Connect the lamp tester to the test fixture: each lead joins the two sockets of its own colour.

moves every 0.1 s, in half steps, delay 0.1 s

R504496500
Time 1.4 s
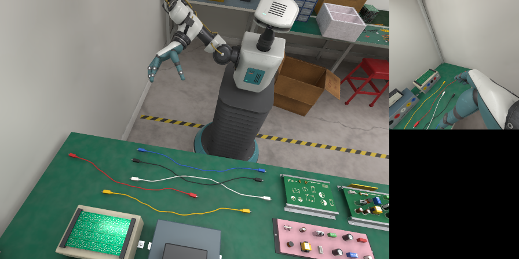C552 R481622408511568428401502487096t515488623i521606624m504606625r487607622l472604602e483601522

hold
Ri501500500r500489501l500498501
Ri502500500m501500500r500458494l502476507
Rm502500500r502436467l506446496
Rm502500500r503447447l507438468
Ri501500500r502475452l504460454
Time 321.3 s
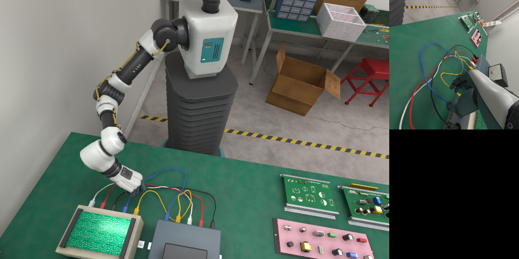C552 R453692329486597482598511483028t515525624i524569625m506568625r490540566l478539559e416648415

R532498573491538505500
R534498573491538503500
R535500575491538503500
R535500575491538505500
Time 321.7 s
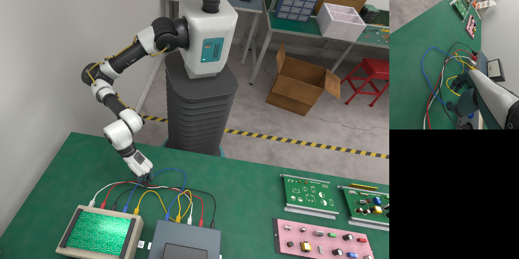C552 R459692343478595480590513458028t515525624i524569625m506568625r490540566l478539559e406638428

R533500571491538505500
R531498563491536505500
R527498558491532505500
R522498550494528506500
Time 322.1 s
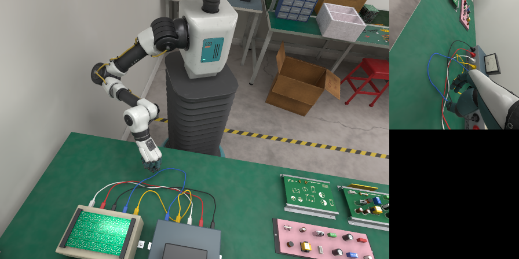C552 R465692356470593481577512437028t515525624i524569625m506568625r490540566l478539559e415654443

R518498540496522506500
R512498523499514503500
hold
hold
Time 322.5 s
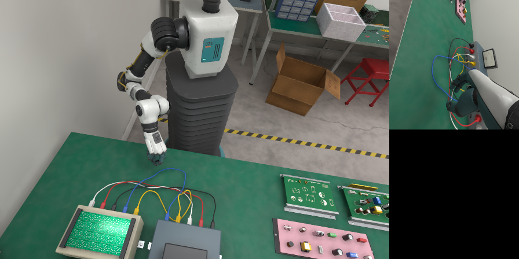C552 R467692361466593483570512429028t515525624i524569625m506568625r490540566l478539559e430667452

hold
hold
hold
hold
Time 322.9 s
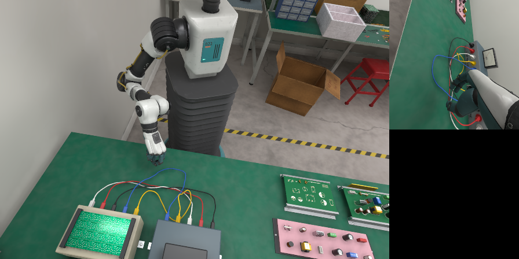C552 R467692361466593483570512429028t515525624i524569625m506568625r490540566l478539559e430667452

R506500498
R507500495
hold
hold
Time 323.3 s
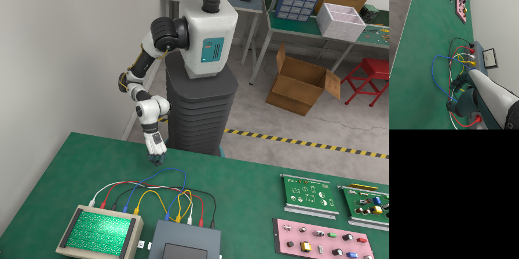C552 R468692361466593483570512429028t515525624i524569625m506568625r490540566l478539559e432668451

hold
hold
hold
hold
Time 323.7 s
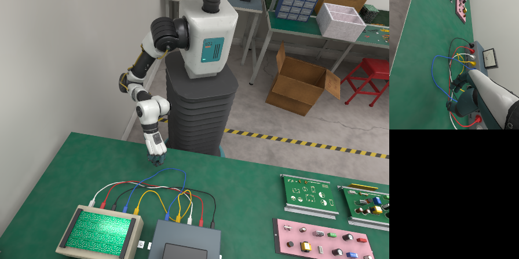C552 R467693361466593483570512429028t515525624i524569625m506568625r490540566l478539559e432668451

hold
hold
hold
hold
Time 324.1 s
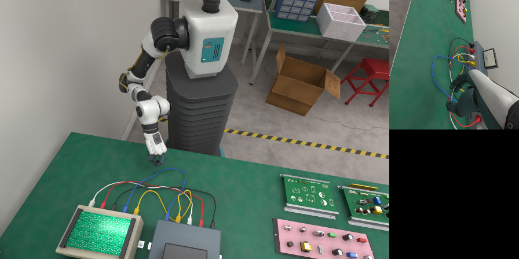C552 R467693361466593483570512429028t515525624i524569625m506568625r490540566l478539559e432668451

done
